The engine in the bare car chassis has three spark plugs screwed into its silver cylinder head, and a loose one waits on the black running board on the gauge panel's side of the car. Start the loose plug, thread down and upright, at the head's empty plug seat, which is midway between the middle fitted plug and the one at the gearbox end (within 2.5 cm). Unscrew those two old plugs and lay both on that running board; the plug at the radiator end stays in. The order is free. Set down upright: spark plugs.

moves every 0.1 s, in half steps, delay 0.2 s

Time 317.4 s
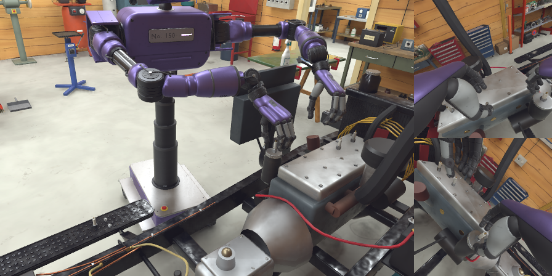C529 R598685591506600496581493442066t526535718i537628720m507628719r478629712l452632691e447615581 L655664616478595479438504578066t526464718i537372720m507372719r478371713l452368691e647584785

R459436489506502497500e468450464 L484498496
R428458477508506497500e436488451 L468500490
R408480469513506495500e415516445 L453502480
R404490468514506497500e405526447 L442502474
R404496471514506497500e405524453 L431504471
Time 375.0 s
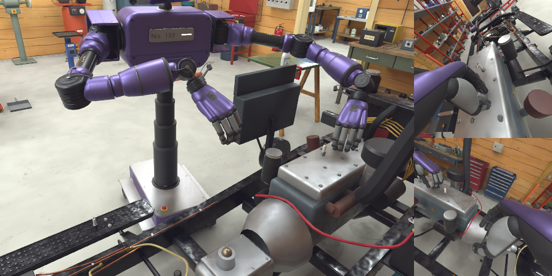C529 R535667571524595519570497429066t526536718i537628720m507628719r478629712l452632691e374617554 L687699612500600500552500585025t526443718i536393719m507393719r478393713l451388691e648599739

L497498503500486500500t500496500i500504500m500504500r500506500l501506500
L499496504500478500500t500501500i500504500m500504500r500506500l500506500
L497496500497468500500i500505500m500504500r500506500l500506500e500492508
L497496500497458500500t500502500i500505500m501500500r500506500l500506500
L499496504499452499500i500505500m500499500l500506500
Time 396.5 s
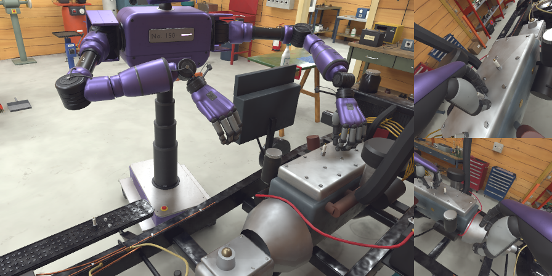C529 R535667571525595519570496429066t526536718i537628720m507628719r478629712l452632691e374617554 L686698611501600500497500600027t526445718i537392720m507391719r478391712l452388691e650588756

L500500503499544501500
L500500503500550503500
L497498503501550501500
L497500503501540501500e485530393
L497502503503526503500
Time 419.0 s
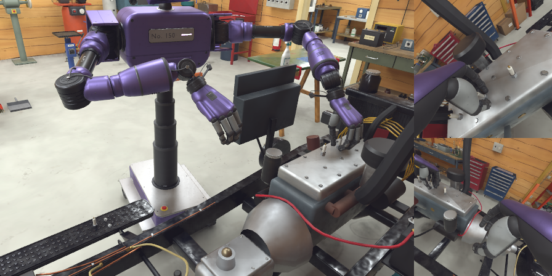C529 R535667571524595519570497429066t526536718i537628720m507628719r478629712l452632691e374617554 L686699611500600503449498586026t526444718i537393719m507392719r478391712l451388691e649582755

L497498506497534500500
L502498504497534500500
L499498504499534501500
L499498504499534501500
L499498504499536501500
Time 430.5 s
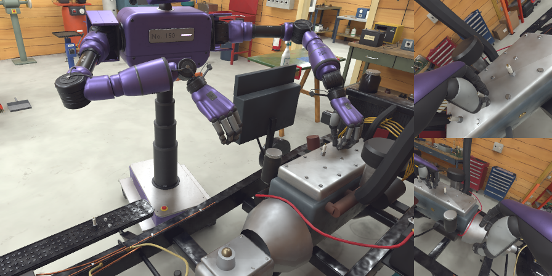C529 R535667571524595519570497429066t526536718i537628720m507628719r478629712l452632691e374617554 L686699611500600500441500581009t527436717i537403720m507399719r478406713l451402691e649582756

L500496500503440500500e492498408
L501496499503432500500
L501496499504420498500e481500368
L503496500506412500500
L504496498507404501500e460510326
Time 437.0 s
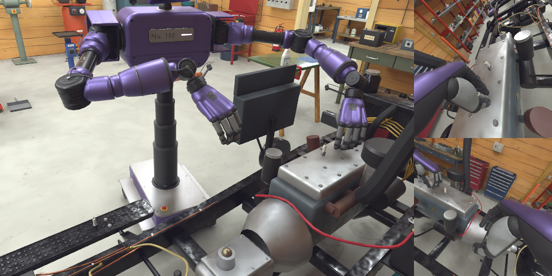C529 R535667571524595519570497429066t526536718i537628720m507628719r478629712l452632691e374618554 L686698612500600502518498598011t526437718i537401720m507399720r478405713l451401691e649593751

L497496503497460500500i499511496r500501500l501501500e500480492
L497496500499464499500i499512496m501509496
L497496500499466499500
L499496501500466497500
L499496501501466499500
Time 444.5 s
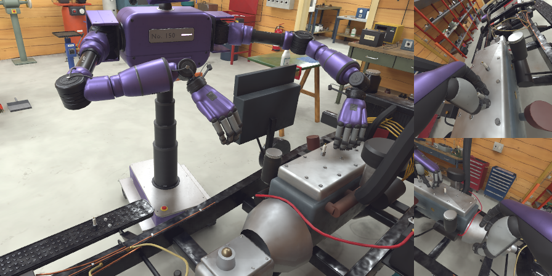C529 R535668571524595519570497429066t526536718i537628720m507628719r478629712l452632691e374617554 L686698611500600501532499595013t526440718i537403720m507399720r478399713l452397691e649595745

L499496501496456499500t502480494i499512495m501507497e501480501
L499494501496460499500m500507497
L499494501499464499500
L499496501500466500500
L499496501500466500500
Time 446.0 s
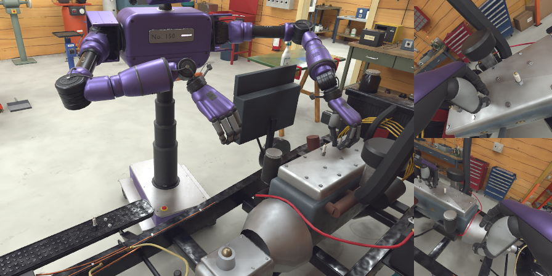C529 R535667571524595519570497429066t526536718i537628720m507628719r478629712l452632691e374618554 L686698610499600499418500557009t527436717i537403719m507399719r478406713l452402691e649582750

L503496500504412498500
L503496500506404500500e460510332
L503496500507400501500
L501496501508404500500
L500496503508412500500t501480494i499509497e433542337
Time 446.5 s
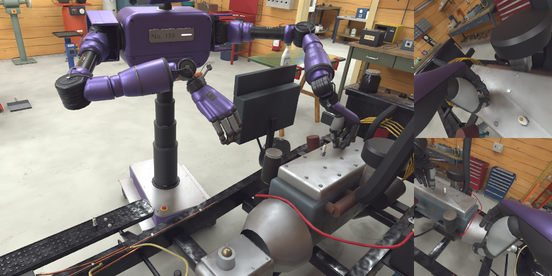C529 R535667571524595519570497428066t526536718i537628720m507628719r478629712l452632691e374617554 L687698610499600497403498475009t526437717i537404719m507399719r478406713l452402691e643581722

L500496503507420501500
L499498504506428500500e423546357
L497496506504438498500
L496494507504444498500
L495492509503454500500
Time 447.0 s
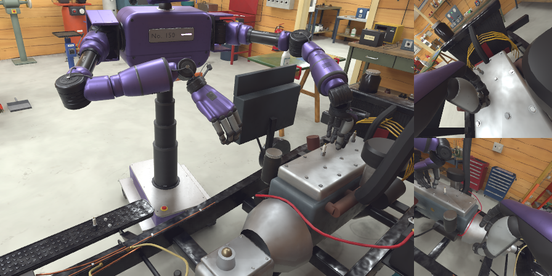C529 R535667571524595519570496428066t526536718i537628720m507628719r478629712l452632691e374617554 L688698610499600499446499416009t525436717i537404719m506398719r478406713l452402691e630588693

L493490510501466499500
L493488510501482499500
L492488509501494499500
hold
hold
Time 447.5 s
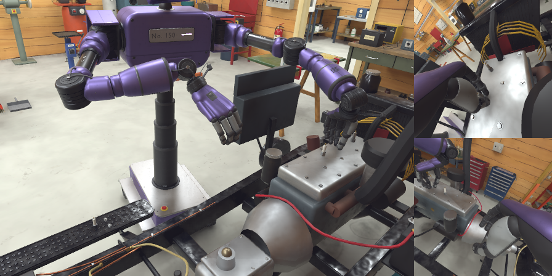C529 R535668571524595519570497429066t526536718i537628720m507628719r478629712l452632691e374617554 L689698610500600500472500404009t525436717i537403719m506398720r478406713l452402691e622595682

L495492509500508500500t501488496i500506498m501506498
L495496509499514501500t500497499i500502499m500501499
L495498506500524503500t500501500i500499500m500499500r500499500l500499500
L496498504500534503500t500502500i500497500m500497500r500497500l500497500e498500496
L494498503500546503500t500503500i500496500m500496500r500496500l500496500
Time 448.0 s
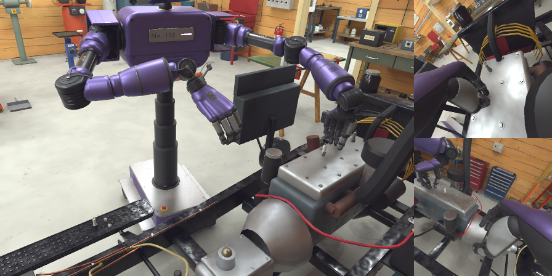C529 R535667571524595519570497429066t526536718i537628720m507628719r478629712l452632691e374617554 L689698610501600500462500407011t526438718i537403719m506398719r478405713l452402691e626593687

L493498502499556501500t499504500i500493500m500494500r500492500l500492500
L494498503500566503500t500506500i500492500m500496500r500488500l500489500e524482539
L494498503500572503500t500504500
L493498502500582503500
L492498503499594504500e537486589
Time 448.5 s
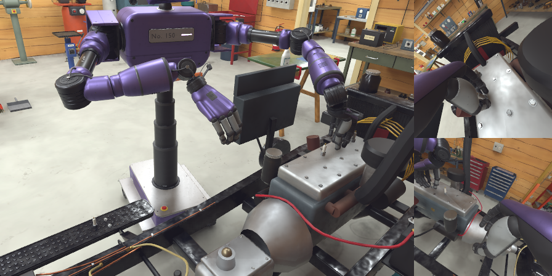C529 R535667571524595519570497429066t526536718i537628720m507628719r478629712l452632691e374617554 L688698610501600501418501442026t526444718i537393719m506391720r478392712l452389691e637583705

L492500506499600504500e536488602
L493498507496602504500t500499500e534498608
L492500509496596504500e526508604
L493496507496586504500e519516586
L493496507494576503500e512520563
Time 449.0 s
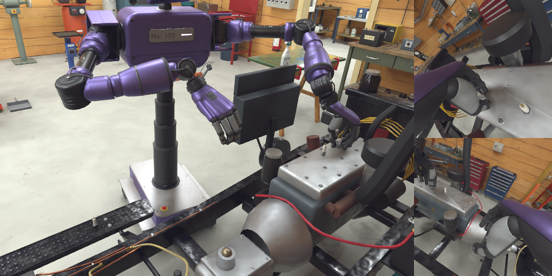C529 R535667571525595519570497429066t526536718i537628720m507628719r478629712l452632691e374617554 L687698610501600503405500531026t526444718i537393719m507391720r478391713l452388691e647577737

L497494506494564503500e506512544
L497498509494556503500
L499496504494550503500e504532520
L500496506494544503500
L500498506496540502500
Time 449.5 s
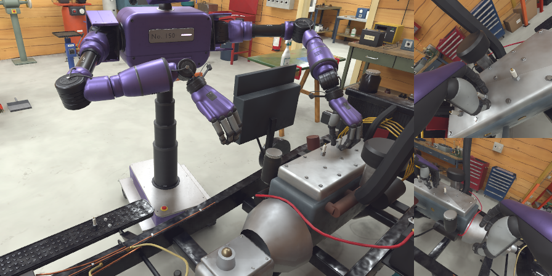C529 R535668571524595519570497428066t526536718i537628720m507628719r478629712l452632691e374618554 L686698611501600503438498578026t526444718i537393719m507391720r478391713l452388691e649579752

L499496504496536502500
L499496504496534502500
L500498506496532502500
L500500506499532501500
L500498503499534501500
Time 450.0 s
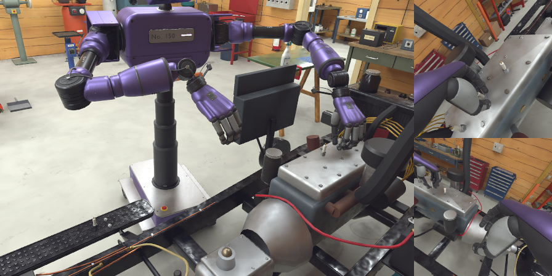C529 R535667571525595519570497429066t526536718i537628720m507628719r478629712l452632691e374618554 L686698611501600501475499597026t526444718i537393719m507391720r478391713l452388691e649585758

L499496501499536501500
L499498504499538501500
L499500504499540501500e496536436
L499500504499544501500
L499498501500552503500
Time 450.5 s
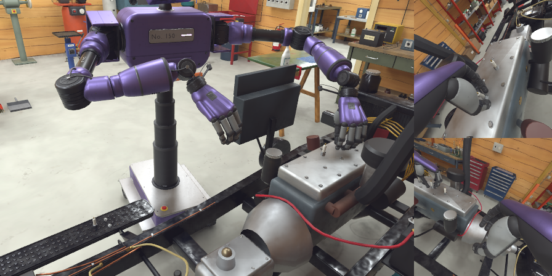C529 R535667571524595519570496428066t526536718i537628720m507628719r478629712l452632691e374618554 L686698612501600501512499599026t526444718i537393719m507391720r478391713l452388691e649592754

L497500503501552501500
L497500503501542501500
L496500504501528501500e484520406
hold
L497496500503502500500
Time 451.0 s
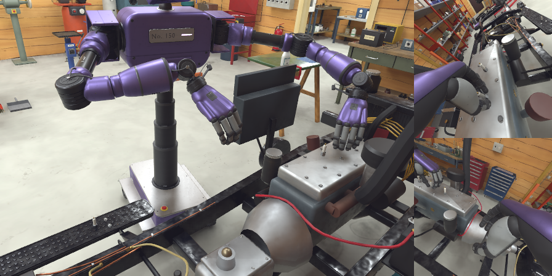C529 R535668571524595519570497428066t526536718i537628720m507628719r478629712l452632691e374617554 L687698612500600499550501586026t526444718i537393719m507391720r478391713l452388691e648598743

hold
hold
hold
L497498503500494500500t500499500m500503499r500501500l500501500
L497498503500488500500t500495500i500503500m500506499r500504500l500504500
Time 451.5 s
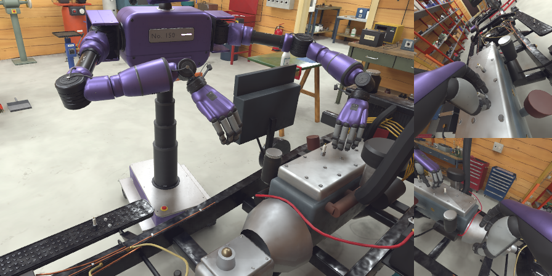C529 R535668571524595519570497429066t526536718i537628720m507628719r478629712l452632691e374617554 L686698612500600500553500585026t526444718i537393719m507391720r478391713l452388691e648598739

L497498503500486500500
L499496501499482499500t500496500i500504500m500504500r500505500l500504500
L499494501499470499500t500496500i500504500m500504500r500505500l500504500
L499494501499460499500t500501500m500504500l500504500
L497494503497454500500i500504500m501500500r500505500l500504500
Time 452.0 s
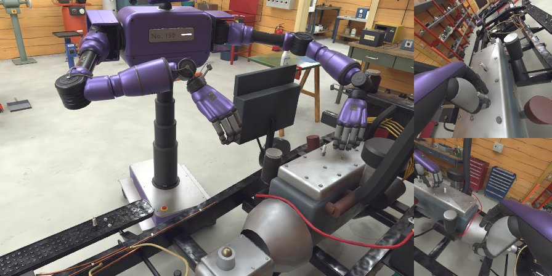C529 R535667571524595519570497429066t526536718i537628720m507628719r478629712l452632691e374617554 L686698612500600501541499591016t526439718i537396719m507398719r478396713l452393691e648597743

L496496502497452500500t500498499i500499500m501500500r500504500l500504500e502482513
L496496502497456500500t501490498i499503499m501502499
L499494501497460500500t502481495i499506497m500505498
L497496500499462499500t503477493i499511496m500507497
L497496500499464499500t502479493e499476475
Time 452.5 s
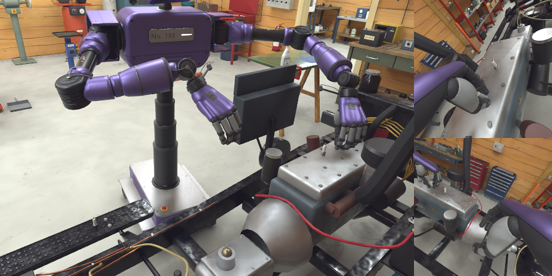C529 R535667571524595519570497429066t526536718i537628720m507628719r478629712l452632691e374617554 L686698611499600501494499600012t526437717i537399719m507399719r478402713l452399691e650589756

L497494500499468499500
L499494499500468497500
L499494499501468499500
L499494499501466499500
L499494499501462499500
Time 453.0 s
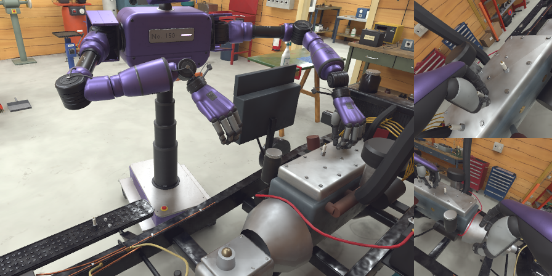C529 R535667571524595519570497429066t526536718i537628720m507628719r478629712l452632691e374617554 L686698611499600500461500592009t527435717i537400718m507399719r478403713l452399691e649582758

L499494499501460499500
L499496499501456499500
L500496497501448499500t500481493m501507497e498516432
L500494497503440500500
L503494497503432500500
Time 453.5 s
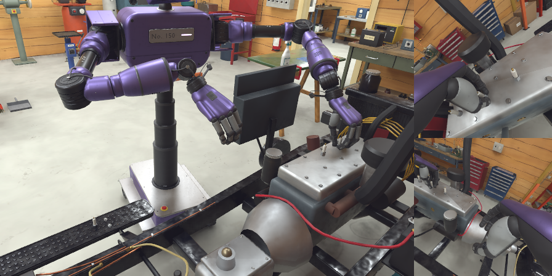C529 R535667571524595519570497429066t526536718i537628720m507628719r478629712l452632691e374617554 L686698611500600499426500568009t527435717i537400718m507399719r478403713l452399691e649582754

L503494497504422498500e483500372
L503494497504414498500
L504494498506406500500t499480494e463506332
L504494498507402501500
L504494498508404500500
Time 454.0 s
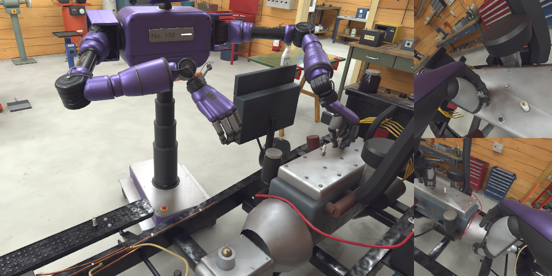C529 R535667571524595519570497428066t526536718i537628720m507628719r478629712l452632691e374617554 L687698610499600497400499506009t527436717i537401718m507399719r478403713l452399691e647583737

L504496501507410498500e434544333
L502496504507418498500e426534344
L502496504504426498500
L500494506504436498500
L499494507504444498500
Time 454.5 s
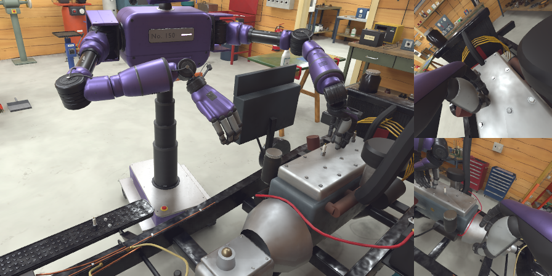C529 R535668571524595519570496428066t526536718i537628720m507628719r478629712l452632691e374617554 L688698610499600498431498428010t526436717i537401718m507399719r478403713l452399691e636586704

L497492509504454498500
L496488510503466497500
L495486512501480496500
hold
hold
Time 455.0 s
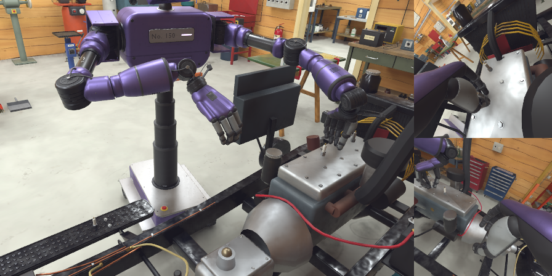C529 R535668571524595519570497428066t526536718i537628720m507628719r478629712l452632691e374617554 L688698610499600500472500404010t526436717i537401718m507399719r478403713l452399691e623596683

Li499508497
Lt500481494i499507498
L496490510500504500500t500491497i500503499m500504498
L497494509500510500500t500501500i500500499m500499500
L496496507500520500500t500502500i500499500m500498500r500498500l500498500e484508477
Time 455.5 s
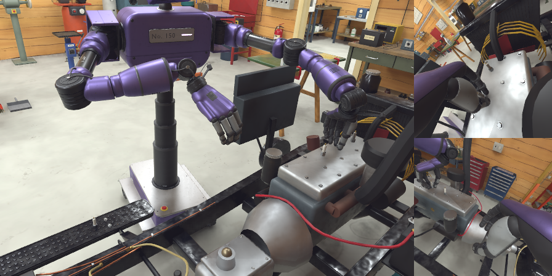C529 R535668571524595519570497429066t526536718i537628720m507628719r478629712l452632691e374617554 L688698610500600500471500404010t526436717i537400718m507399719r478403713l452399691e623596683

L497496506500530500500t500502500i500497500m500497500r500496500l500496500
L497496503500542500500t499503500i500496500m500496500r500495500l500495500
L497496503501552501500t499506500i500493501m500495500r500491500l500491500
L497496500500562503500t499506500i500496501e521484536
L496496502500570503500t500503500m500498500
